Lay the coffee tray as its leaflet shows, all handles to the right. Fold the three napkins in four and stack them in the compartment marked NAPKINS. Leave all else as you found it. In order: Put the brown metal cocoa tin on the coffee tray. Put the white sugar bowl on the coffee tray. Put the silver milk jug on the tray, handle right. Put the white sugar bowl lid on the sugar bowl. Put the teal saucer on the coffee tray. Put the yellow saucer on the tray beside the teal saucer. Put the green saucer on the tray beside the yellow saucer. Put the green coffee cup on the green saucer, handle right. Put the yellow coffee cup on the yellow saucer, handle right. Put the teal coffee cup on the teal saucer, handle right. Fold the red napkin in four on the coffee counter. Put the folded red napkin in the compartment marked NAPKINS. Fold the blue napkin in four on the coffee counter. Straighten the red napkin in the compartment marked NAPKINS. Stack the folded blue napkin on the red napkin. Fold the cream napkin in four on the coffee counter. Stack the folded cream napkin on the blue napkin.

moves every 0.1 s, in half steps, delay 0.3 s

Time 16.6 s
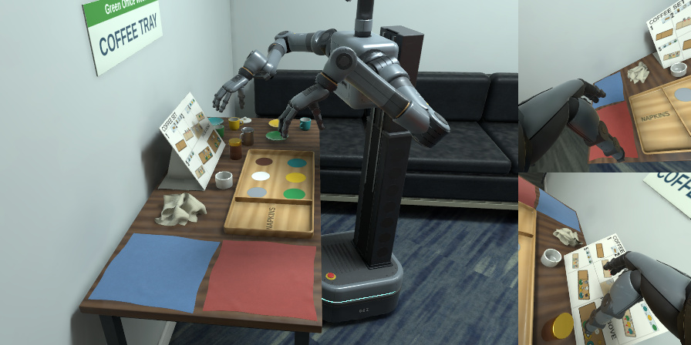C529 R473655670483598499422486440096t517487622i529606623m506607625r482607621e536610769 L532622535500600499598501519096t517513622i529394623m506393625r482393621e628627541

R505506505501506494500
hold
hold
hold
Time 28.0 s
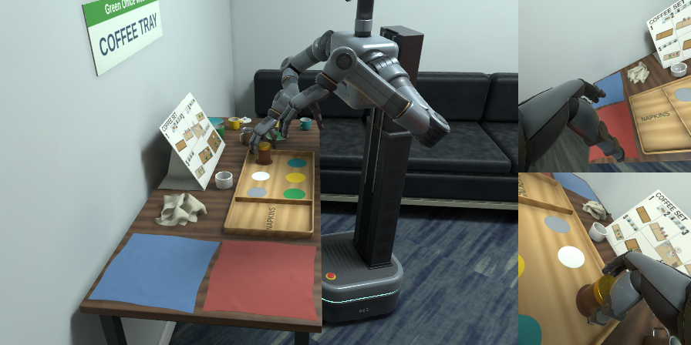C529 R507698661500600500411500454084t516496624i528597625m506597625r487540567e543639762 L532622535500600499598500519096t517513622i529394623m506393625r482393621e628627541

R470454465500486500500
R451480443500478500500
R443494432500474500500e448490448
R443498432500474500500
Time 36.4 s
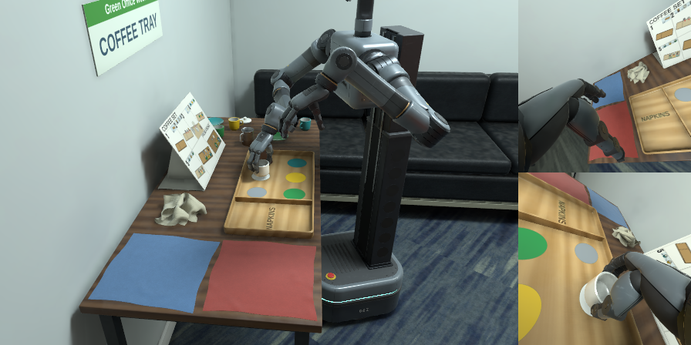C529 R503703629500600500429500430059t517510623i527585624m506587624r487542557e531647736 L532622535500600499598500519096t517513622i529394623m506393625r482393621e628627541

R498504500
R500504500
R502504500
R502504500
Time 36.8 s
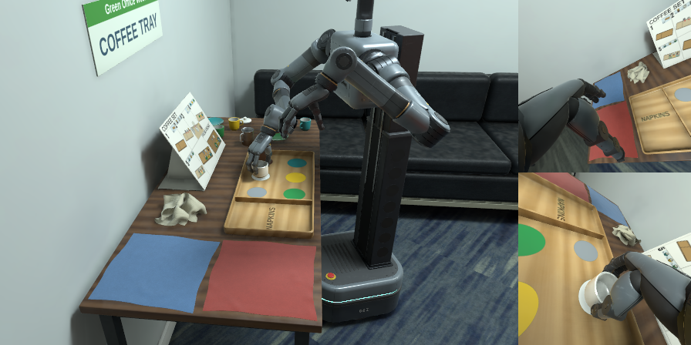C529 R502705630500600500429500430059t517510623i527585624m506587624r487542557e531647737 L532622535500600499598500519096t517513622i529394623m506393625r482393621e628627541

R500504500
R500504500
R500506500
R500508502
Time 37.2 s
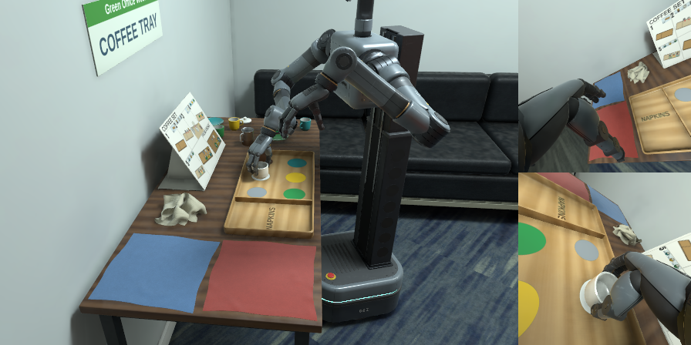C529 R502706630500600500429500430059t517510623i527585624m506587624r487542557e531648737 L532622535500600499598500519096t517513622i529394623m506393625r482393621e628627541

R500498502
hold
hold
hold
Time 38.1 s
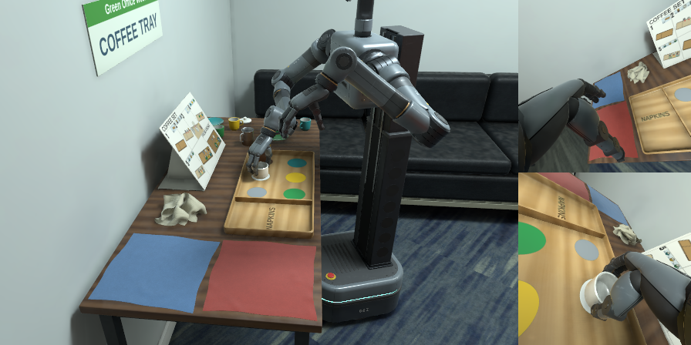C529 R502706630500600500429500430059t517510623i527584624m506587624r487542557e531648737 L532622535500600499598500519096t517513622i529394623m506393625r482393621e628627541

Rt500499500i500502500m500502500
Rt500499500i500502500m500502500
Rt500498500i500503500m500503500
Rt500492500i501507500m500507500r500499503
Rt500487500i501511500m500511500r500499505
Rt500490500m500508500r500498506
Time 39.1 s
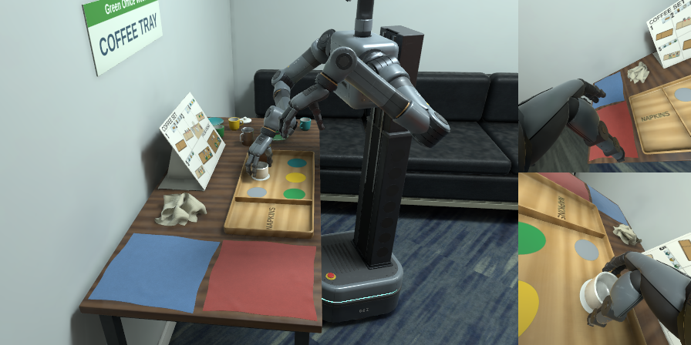C529 R502706630500600500429500430086t516496623i528598624m506599624r487540563e531648737 L532622535500600499598500519096t517513622i529394623m506393625r482393621e628627541

hold
R500486500
R500472500
R500458500
R500446502
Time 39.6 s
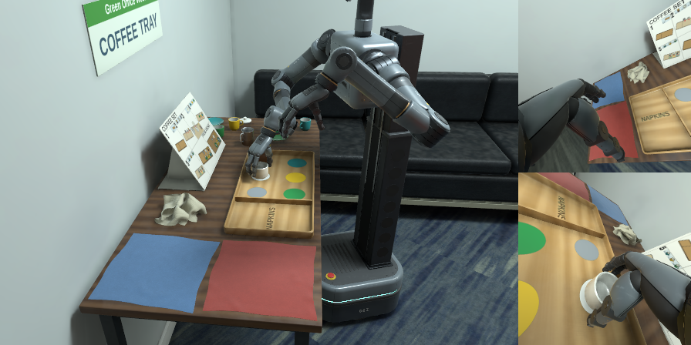C529 R502706630500600500429500430086t516496623i528598624m506598624r487540566e531648737 L532622535500600499598500519096t517513622i529394623m506393625r482393621e628627541

R500432502
R500424502
R498420509500498500500e478462511
R496426519502492500500
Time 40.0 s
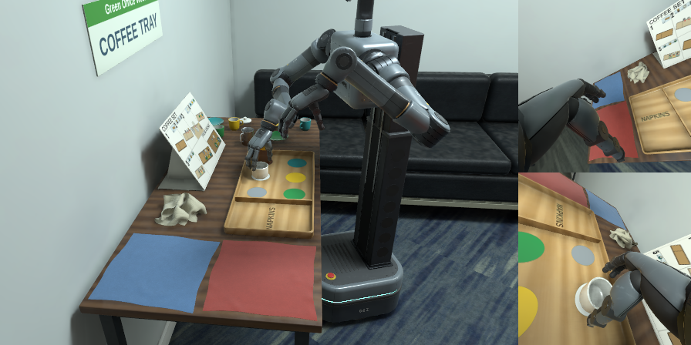C529 R502698630500600500429500430086t516496623i528598624m506598624r487540566e530645738 L532622535500600499598500519096t517513622i529394623m506393625r482393621e628627541

R494450532502480500500
R493476542500470500500
R490492551500464500500
R491498555500464498500
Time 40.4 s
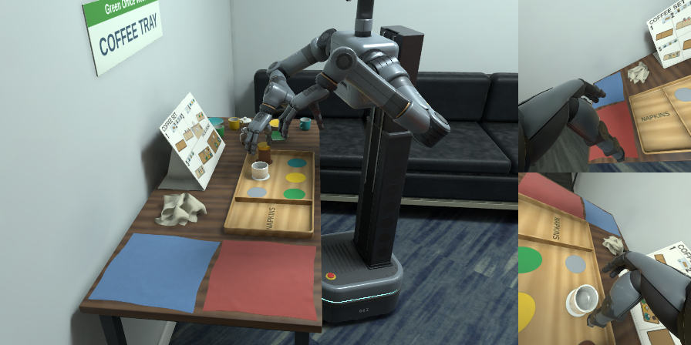C529 R502681632500600500430500428086t516496623i528598624m506598624r487540566e525638741 L532622534500600499598501519096t517513622i529394623m506393625r482393621e629627541

R492498557500464498500
R489498555500464500500
R489500555500462500500
R490500557500462500500
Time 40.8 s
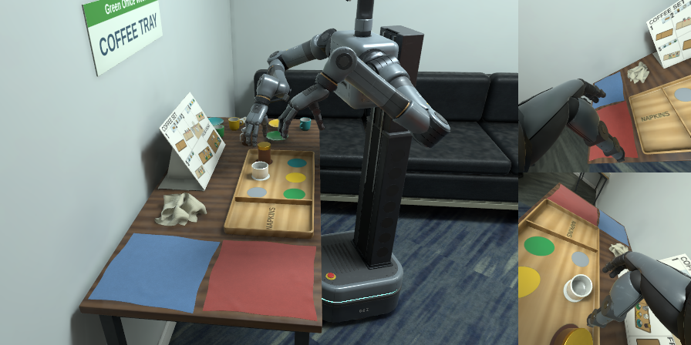C529 R500678643500600500451500413086t516496623i528598624m506598624r487540566e527628753 L532622535500600499598500519096t517513622i529394623m506393625r482393621e629627541

R490500557500464498500
R492500557502464498500
R492500557502464500500
R489498555500464500500
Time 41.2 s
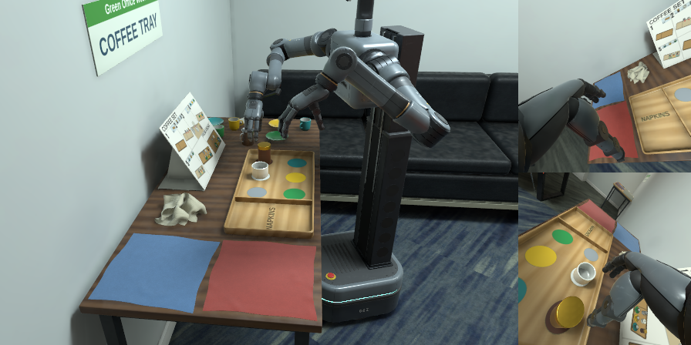C529 R498677655500600500477500403086t516496623i528598624m506598624r487540566e531616763 L532622535500600499598501519096t517513622i529394623m506393625r482393621e629627541

R491498555500462500500
R491500555502462498500
R492500557502462498500
R492500557500462500500
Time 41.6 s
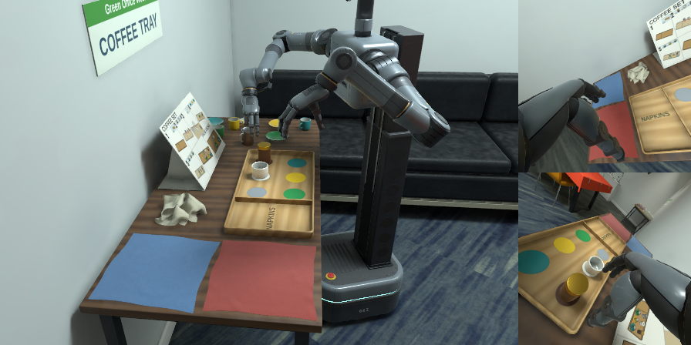C529 R496677668500600500504500400086t516496623i528598624m506598624r487540566e534608768 L532622535500600499598501519096t517513622i529394623m506393625r482393621e629627541

R491500555500464500500
R491500555502464500500
R491498555502462500500
R490500557500462498500e495494497
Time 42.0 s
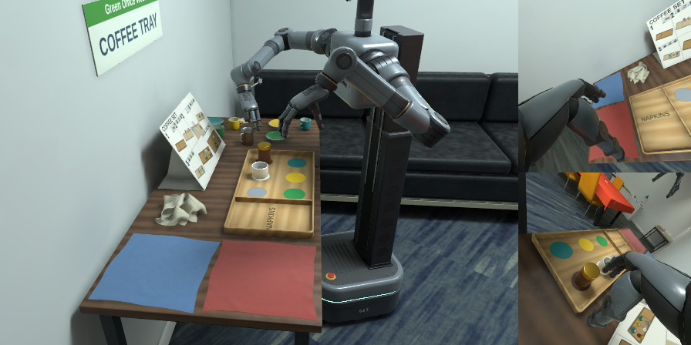C529 R494677680500600500532500405086t516496623i528598624m506598624r487540566e535606769 L532622535500600499598500519096t517513622i529394623m506393625r482393621e629627541

R490500557500464498500
R489500555502464500500
R491500555502464500500
R491500553502464500500
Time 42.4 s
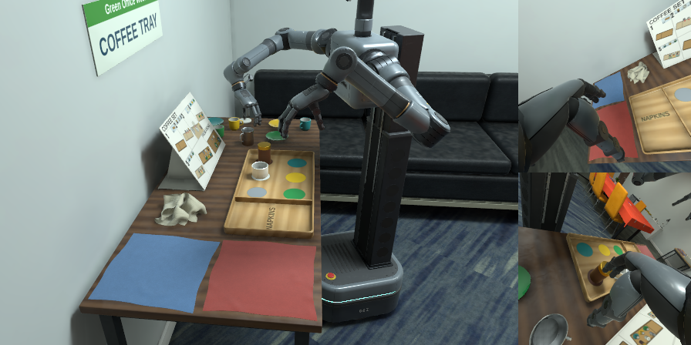C529 R492677693500600499558499418086t516496623i528598624m506598624r487540566e535606769 L532622535500600499598501519096t517513622i529394623m506393625r482393621e629627541

R493504544502466500500
R493510534500472500500
R493524526500484502500
R496536521
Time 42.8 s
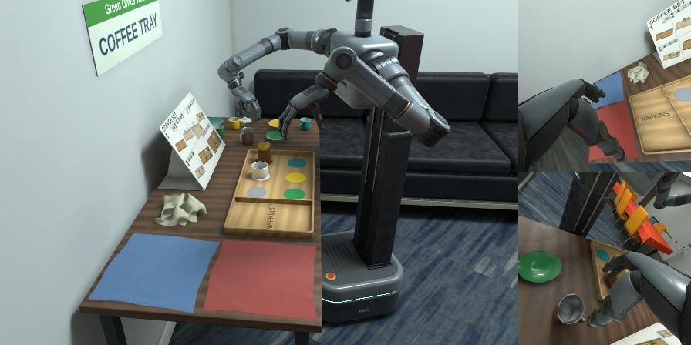C529 R490676705500600500578500437086t516496623i528598624m506598624r487540566e535606769 L532622535500600499598501519096t517513622i529394623m506393625r482393621e628627541

R497536515502498500500
R497528507
R498514502
R500504500
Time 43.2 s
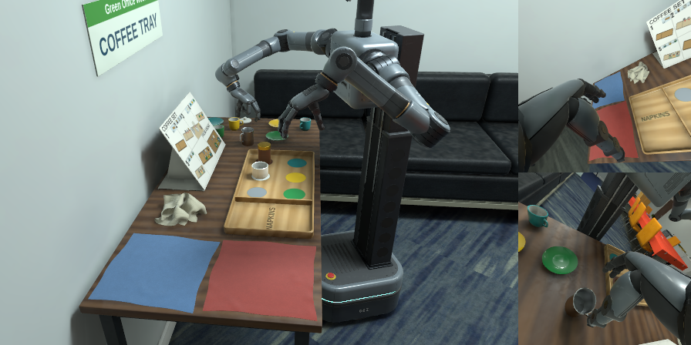C529 R488681711500600500586500448086t516496623i528598624m506598624r487540566e534608768 L532622535500600499598501519096t517513622i529394623m506393625r482393621e628627541

hold
hold
R498512502
R499526504
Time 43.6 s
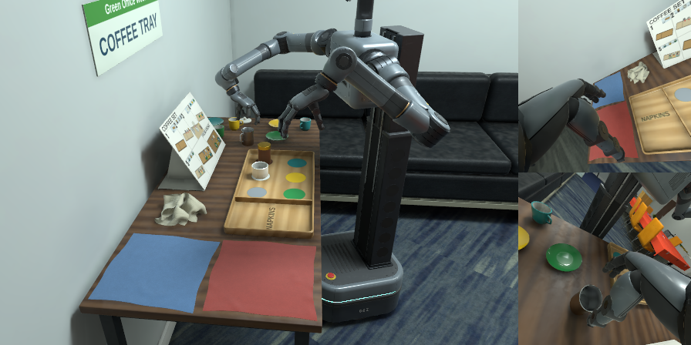C529 R488685712500600500586500449086t516496623i528598624m506598624r487540566e534610767 L532622535500600499598500519096t517513622i529394623m506393625r482393621e628627541

R499540504
R497548505498500500500e494516491
R499550504
R500546500
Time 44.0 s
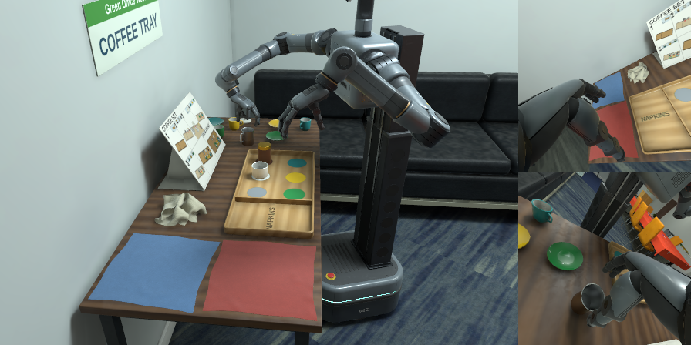C529 R488688713500600500586500449086t516496623i528598624m506598624r487540566e533612767 L532622535500600499598501519096t517513622i529394623m506393625r482393621e628627541

R502538500
R500528500
R500514500
hold
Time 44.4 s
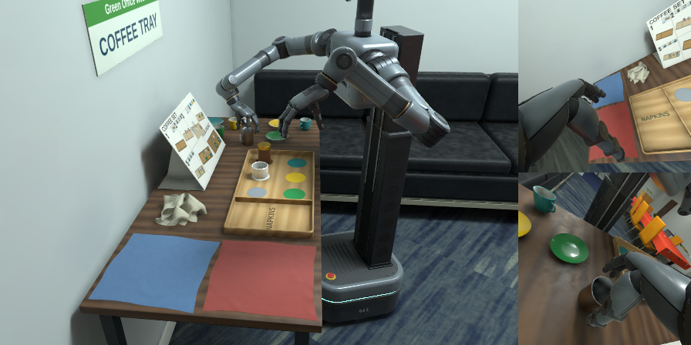C529 R487699713500600500586500449086t516496623i528598624m506598624r487540566e532616765 L532622535500600499598500519096t517513622i529394623m506393625r482393621e628627541

hold
Rt501504500i500496500m500497500
Rt501507500i499494500m500495500
Ri499494500m500495500
Rt500506500i499494500m500495500
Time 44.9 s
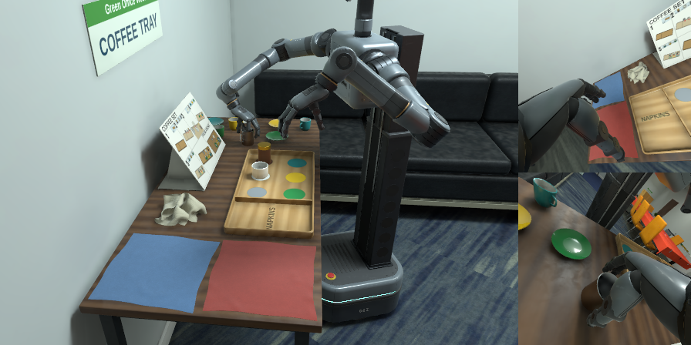C529 R487702713500600500586500449086t516496623i528598624m506598624r487540566e532618764 L532622535500600499598501519096t517513622i529394623m506393625r482393621e628627541

Rt500507500i499494500m500495500
Rt500507500i499494500m500495500
Rt500506500i499494500m500495500
Rt500505500i499494500m500495500
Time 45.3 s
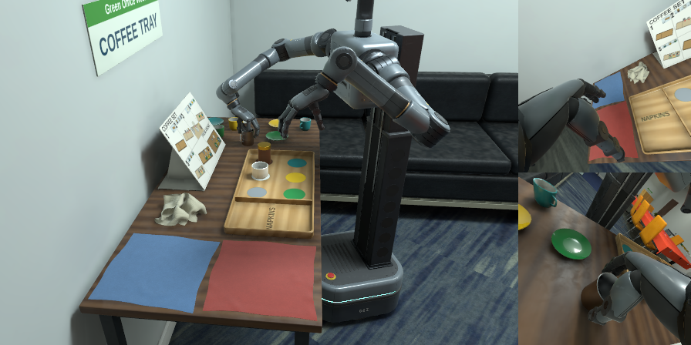C529 R487702713500600500586500449072t517503623i528591624m506592624r487540566e532618764 L532622535500600499598500519096t517513622i529394623m506393625r482393621e628627541

Rt500504500i499495500m500495500
Rt500504500i500495500m500495500
Rt500504500i500495500m500495500
Rt499504500i500495500m500495500
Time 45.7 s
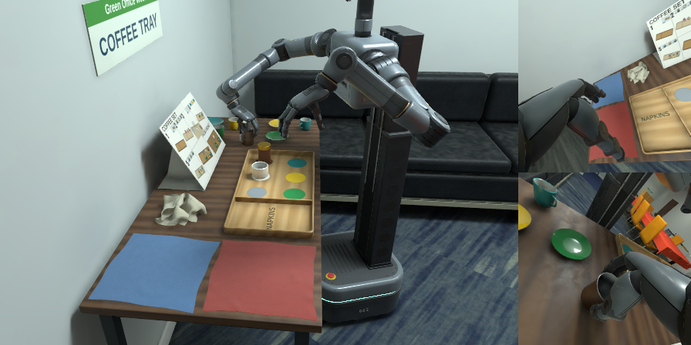C529 R487702713500600500586500449058t517510623i527583624m506586624r487540566e532618764 L532622535500600499598501519096t517513622i529394623m506393625r482393621e628627541

Rt499504500i500499500m500495500
Rt500502500m500499500
Rt501508500i500497500m500498500r500500499
Rt501514498i499493499m500495498r500500497
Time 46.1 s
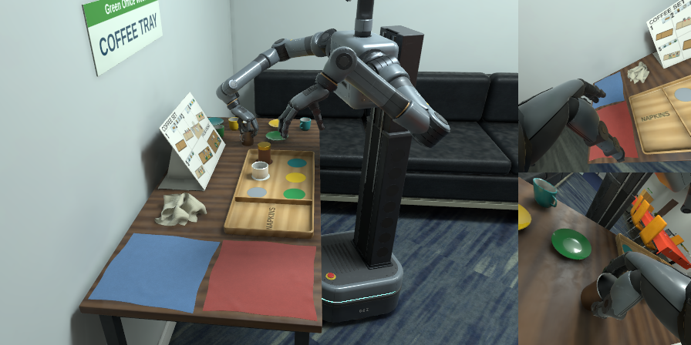C529 R487702713500600500586500449049t517514623i526578625m506580624r487540566e532618764 L532622535500600499598501519096t517513622i529394623m506393625r482393621e628627541

Rt501516498i499492499m500493498
Rt501516498i499491499m500491498r500500497
Rr500500497
hold
Rr500500497
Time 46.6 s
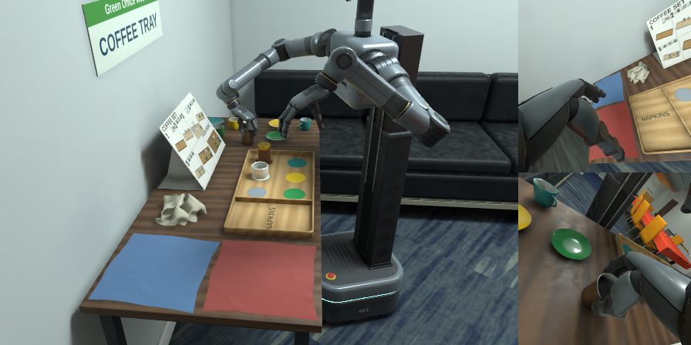C529 R487702713500600500586500449046t517516623i526577625m506580624r487540564e532618764 L532622535500600499598500519096t517513622i529394623m506393625r482393621e628627541

R498498500
R498488500r500501497
R500472500
R500456500
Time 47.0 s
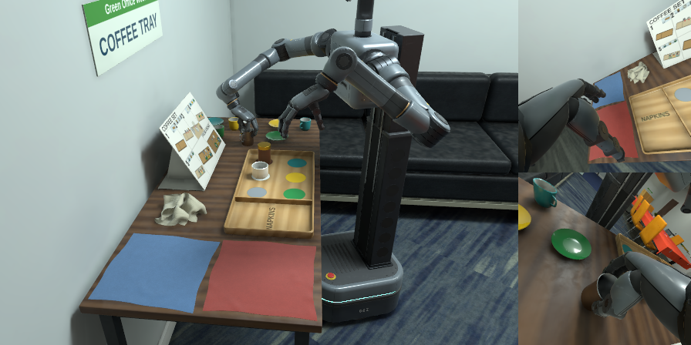C529 R487702713500600500586500449046t517516624i526577625m506579624r487540561e532618764 L532622535500600499598501519096t517513622i529394623m506393625r482393621e628627541

R500444500r500501499
R500432500
R500422498
R501418494e504456511
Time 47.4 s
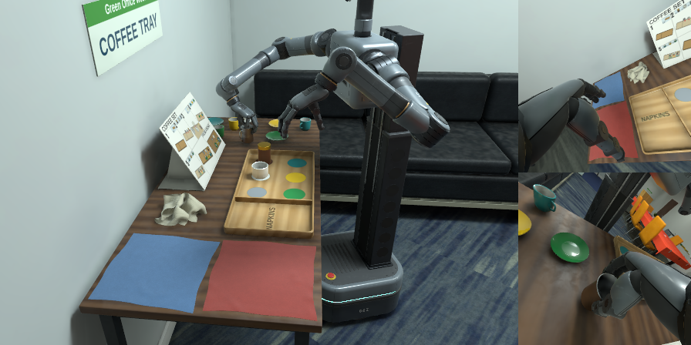C529 R487697713500600500586500449046t517516624i526577625m506579624r487541558e533615765 L532622535500600499598500519096t517513622i529394623m506393625r482393621e628627541

R501420485500502500500
R503442475500514500500
R503466467500526500500
R504484460500530498500
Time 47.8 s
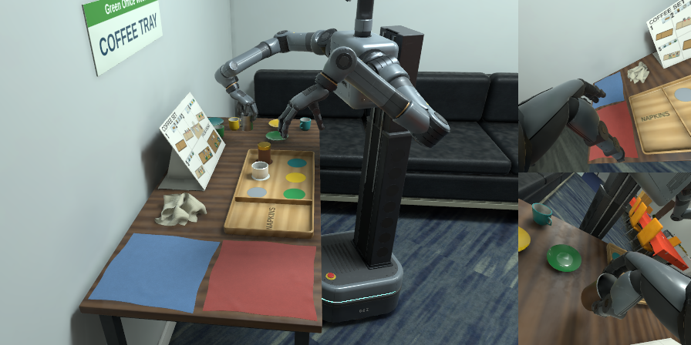C529 R487680713499600499586500449046t517516624i526577625m506579624r487542557e534607768 L532622535500600499598500519096t517513622i529394623m506393625r482393621e628627541

R503492456500532498500
R504498452500534500500t502516497m500492499r500501499
R504500450500534500500
R505500448500532500500
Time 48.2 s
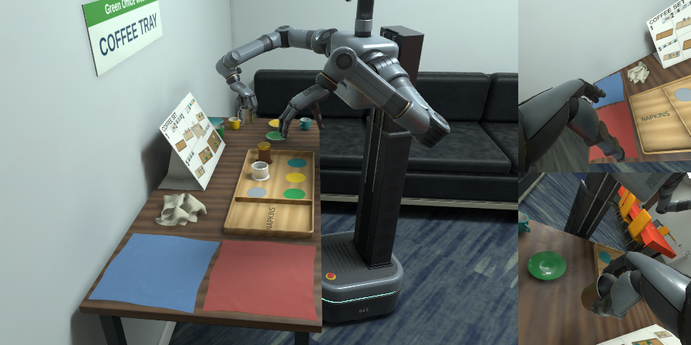C529 R488671706500600500576500436046t517516624i526577625m506579624r487542557e535604769 L532622535500600499598500519096t517513622i529394623m506393625r482393621e628627541

R505500448498532500500
R505500448498532500500
R506498450500534500500
R506498450500534502500e497496496
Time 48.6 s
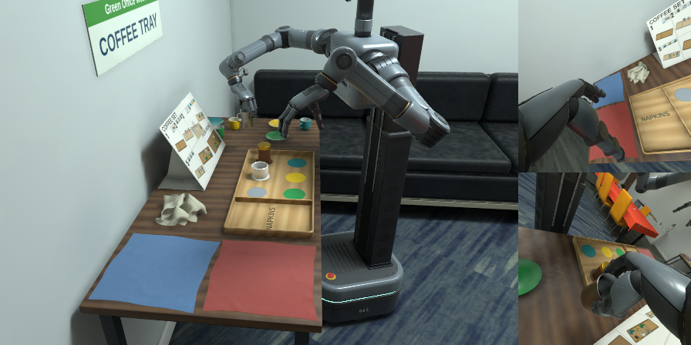C529 R489671695500600501558500418046t517516623i526577625m506579625r486543556e535604769 L532622535500600499598500519096t517513622i529394623m506393625r482393621e628627541

R503500448500532502500e495494497
R505500448498532500500e492496493
R505500448498534500500
R504498450500534502500
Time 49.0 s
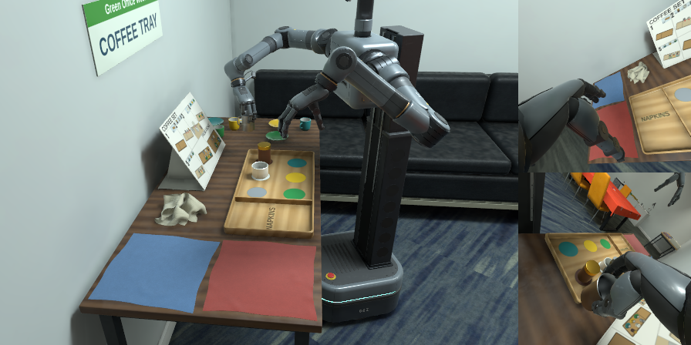C529 R490671683500600501535501406046t517516623i526577625m506579625r486543556e535604769 L532622535500600499598500519096t517513622i529394623m506393625r482393621e629627541

R506500450500532500500
R505498448498532500500
R505498448498534502500
R506500450500534502500
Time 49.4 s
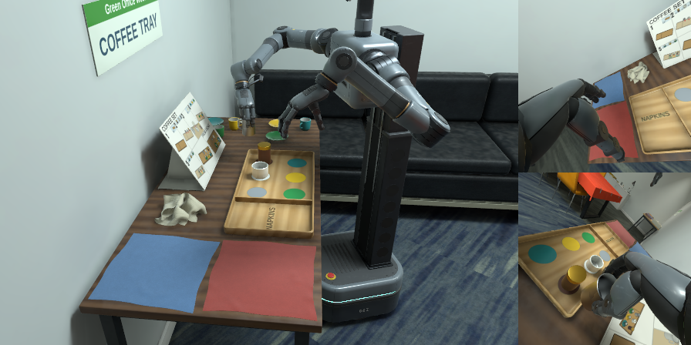C529 R490672672500600501510501401046t517516623i526577625m506579625r486543556e533604767 L532622535500600499598500519096t517513622i529394623m506393625r482393621e629627541

R506500450500532500500
R505500448500532500500
R505500448500534500500
R505500448498534500500
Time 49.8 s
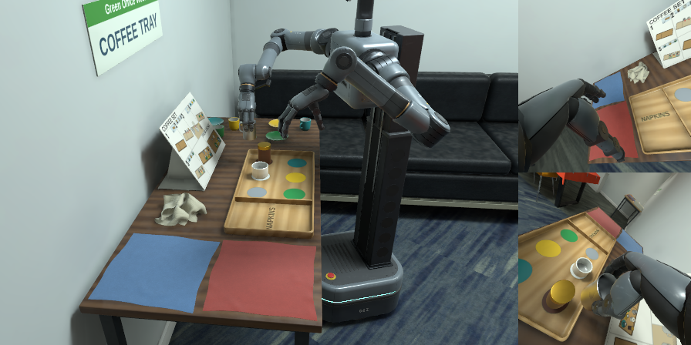C529 R492671660499600501485501401046t517516623i526577625m506579625r486543556e530607764 L532622535500600499598500519096t517513622i529394623m506393625r482393621e629627541

R506498450498534500500
R504498450500534500500
R503500448500534502500e478534452
R503500448500534502500
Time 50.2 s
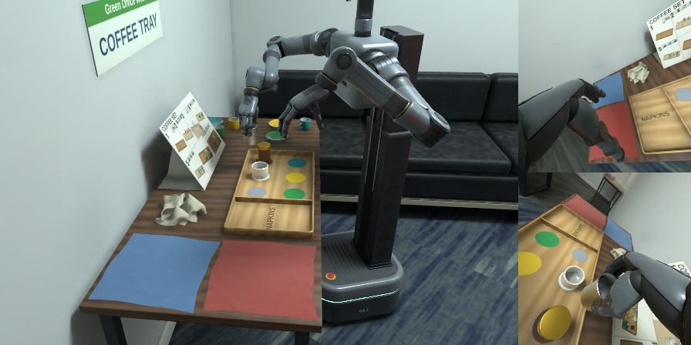C529 R493672649500600501461501408046t517516623i526577625m506579625r486543556e525615757 L532622535500600499598500519096t517513622i529394623m506393625r482393621e629627541

R505498448500532500500
R505498448498532500500
R505498448498532502500
R506500450500534502500
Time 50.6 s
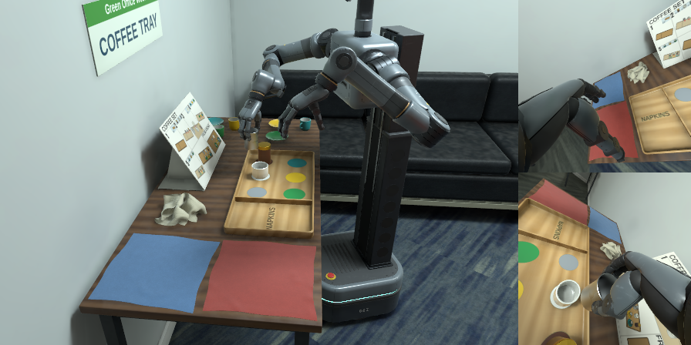C529 R493672637500600501439501421046t517516623i526577625m506579625r486543556e521623746 L532622535500600499598500519096t517513622i529394623m506393625r482393621e628627541

R506500450500534500500
R505500448500532500500
R505498448500532500500
R505498448500532500500e496506423
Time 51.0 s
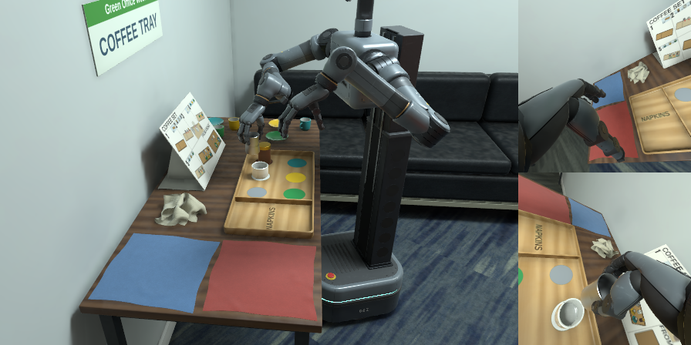C529 R494672626500600500421500439046t517516623i526577625m506579625r486543556e517629732 L532622535500600499598501519096t517513622i529394623m506393625r482393621e628627541

R506500450500532502500e500502422
R504502452500532502500e507504425
R505504454500532500500e511506426
R505508458500532500500e514506432
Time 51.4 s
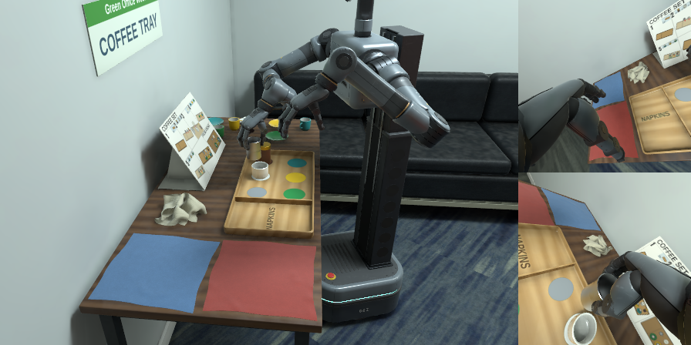C529 R495672614500600500408501461046t517516623i526577625m506579625r486543556e516632715 L532622535500600499598500519096t517513622i529394623m506393625r482393621e628627541

R505516464500532500500e517506437
R503534467498522502500
R504554469498512502500
R502570481500506500500
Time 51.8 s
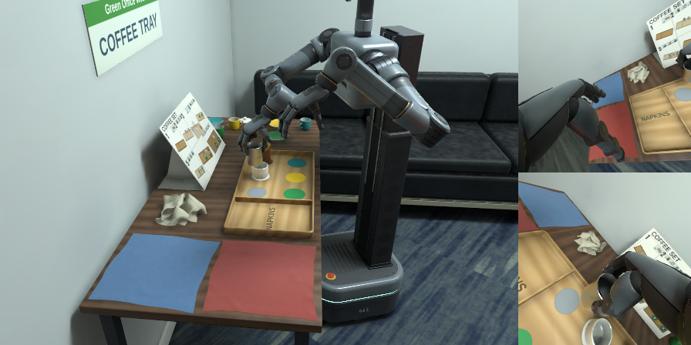C529 R496673604500600501401501485046t517516623i526577625m506579625r486543556e518634699 L532622535500600499598500519096t517513622i529394623m506393625r482393621e628628541

R501572494
R500566500
R500554502e508512500
R502540502e506506501
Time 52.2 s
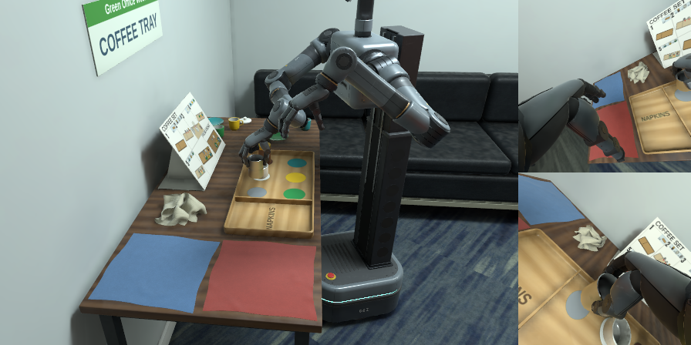C529 R497684597500600501400500497046t517516623i526577625m506579625r486543556e523637690 L532622534500600499598500519096t517513622i529394623m506393625r482393621e628627541

R500526502
R500514500
hold
hold
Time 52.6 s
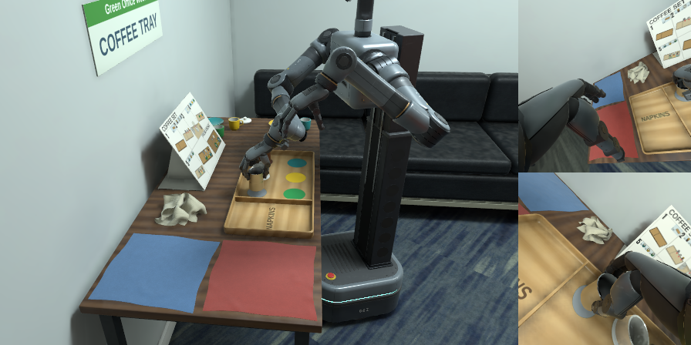C529 R497697598500600501400500497046t517516623i526577625m506579625r486543556e526640689 L532622535500600499598500519096t517513622i529394623m506393625r482393621e628627541

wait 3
R500500502
R500504502
R502506500
R502504500
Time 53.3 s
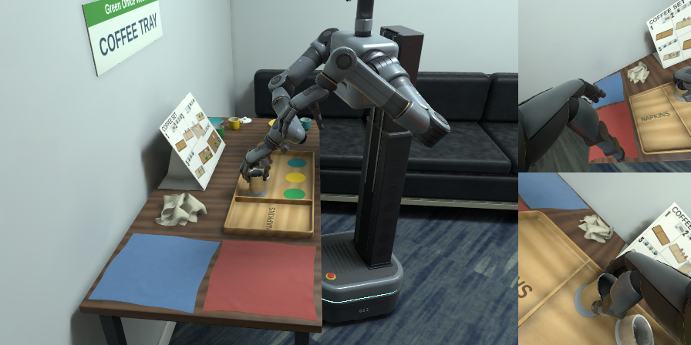C529 R497699598500600500400500497046t517516623i526577625m506579625r486543556e526641689 L532622535500600499598500519096t517513622i529394623m506393625r482393621e629627541

R500504500
R500506502
R500506502
R500504500
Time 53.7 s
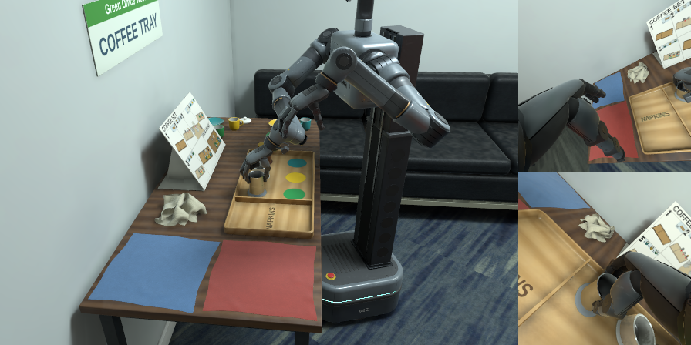C529 R497700598500600500400500497046t517516623i526577625m506579625r486543556e527641689 L532622535500600499598500519096t517513622i529394623m506393625r482393621e629627541

R500504500
R500504500
R500506502
R500498500
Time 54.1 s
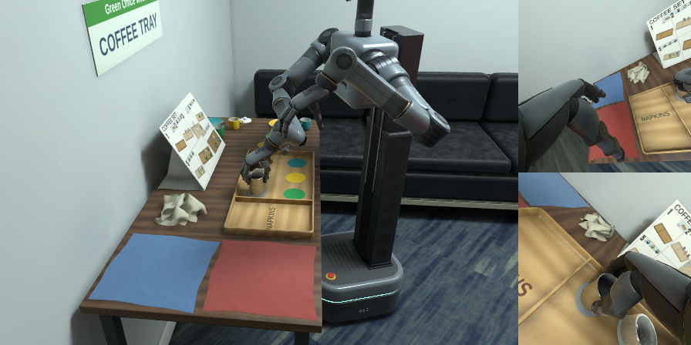C529 R497701598500600500400500497046t517516623i526577625m506579625r486543556e527641689 L532622535500600499598500519096t517513622i529394623m506393625r482393621e629627541

hold
R500500500
hold
hold
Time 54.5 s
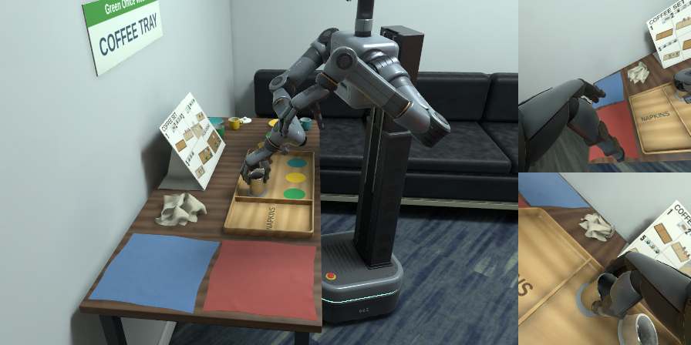C529 R497701598500600500400500497046t517516623i526577625m506579625r486543556e527641689 L532622535500600499598501519096t517513622i529394623m506393625r482393621e629627541

hold
Rt500509499i500495499m500495499
Rt500501500i500499500m500499500
Rt500499500i500501500m500501500
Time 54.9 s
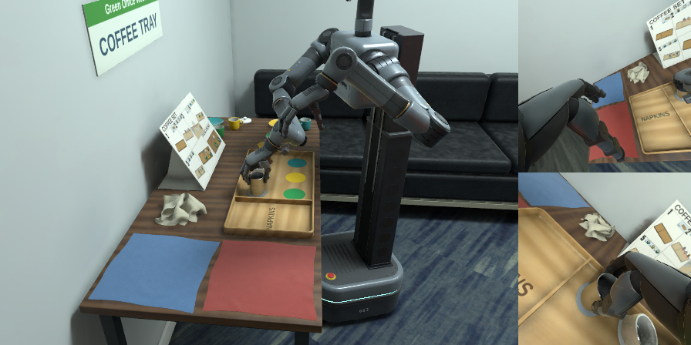C529 R497701598500600500400500497046t517516623i526577625m506579625r486543556e527641689 L532622535500600499598501519096t517513622i529394623m506393625r482393621e629627541

Rt500499500i500502500m500502500
Rt500499500i500503500m500503500
Rt500498500i500503500m500503500
Rt500493500i501508500m500507500r500499503
Rt500488500i501512500m500511500r500499505
Rt500490500m500508500r500499505
